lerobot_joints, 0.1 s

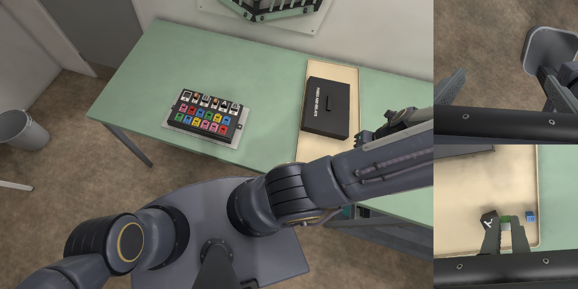R joints 98 21 26 109 -25 35 -22, 143 -571 81, 0 0 -100, -56 -83 0, 13. L joints -7 -30 -33 106 -34 91 -20, 170 459 357, 0 0 -100, 10 -99 0, 110. Torso joints 575. Base. Head -15 66. Camera 27 -16 745, 39 -10 -91, -26 -97 0
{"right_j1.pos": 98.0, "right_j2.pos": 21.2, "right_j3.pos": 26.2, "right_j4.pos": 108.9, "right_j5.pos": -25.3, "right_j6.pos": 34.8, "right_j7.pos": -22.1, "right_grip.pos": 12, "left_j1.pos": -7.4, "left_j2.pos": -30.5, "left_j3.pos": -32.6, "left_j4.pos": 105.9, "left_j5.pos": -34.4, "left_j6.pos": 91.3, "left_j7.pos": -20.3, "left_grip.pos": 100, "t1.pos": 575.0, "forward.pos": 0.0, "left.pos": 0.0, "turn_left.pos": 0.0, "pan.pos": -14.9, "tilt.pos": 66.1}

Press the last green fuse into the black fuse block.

{"right_j1.pos": 96.7, "right_j2.pos": 14.2, "right_j3.pos": 30.3, "right_j4.pos": 115.8, "right_j5.pos": -24.9, "right_j6.pos": 35.6, "right_j7.pos": -28.5, "right_grip.pos": 0, "left_j1.pos": -7.4, "left_j2.pos": -30.5, "left_j3.pos": -32.6, "left_j4.pos": 105.9, "left_j5.pos": -34.4, "left_j6.pos": 91.3, "left_j7.pos": -20.3, "left_grip.pos": 100, "t1.pos": 574.9, "forward.pos": 0.1, "left.pos": -0.2, "turn_left.pos": 0.0, "pan.pos": -14.9, "tilt.pos": 66.1}
